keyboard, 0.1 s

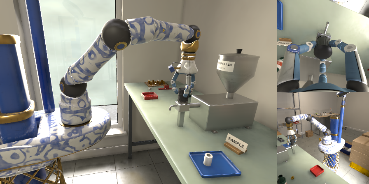R 213 222 706, -1 100 1, -1 -1 100, 41, tips 0 -28 146, 25 14 146, -25 13 147. Base. Camera 396, 1 30 95, 100 -2 0

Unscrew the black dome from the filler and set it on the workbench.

> q12 x15
